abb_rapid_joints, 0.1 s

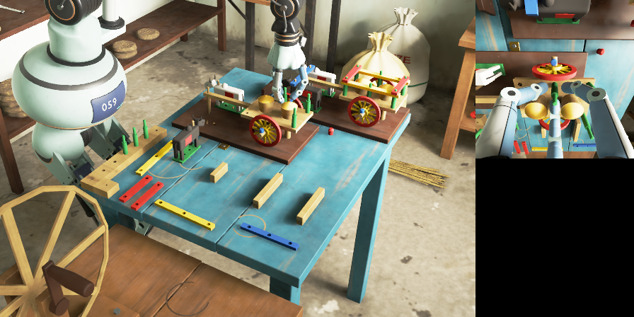R joints -11 37 78 -2 55 42, 562 111 117, 1 1 -100, 87 -50 0, 26, tips 0 -21 146, 18 11 147, -19 11 147. Torso joints 224. Base. Camera 1123 -1082 849, -41 70 -58, 86 51 -1
MoveAbsJ [-10.8,37.3,77.8,-2.0,54.7,41.9], vmax, fine, tool0;
g_MoveTo 26.2;
Set_thumb [0.0,-21.0,146.5];
Set_index [18.0,10.6,146.6];
Set_middle [-18.6,10.8,146.7];
Set_torso [223.6];
Set_base [0.0,0.0,0.0];

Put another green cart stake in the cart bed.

MoveAbsJ [-10.8,37.2,77.7,-2.0,54.8,41.9], vmax, fine, tool0;
g_MoveTo 26.6;
Set_thumb [0.0,-21.3,146.5];
Set_index [18.5,10.8,146.6];
Set_middle [-18.8,10.8,146.7];
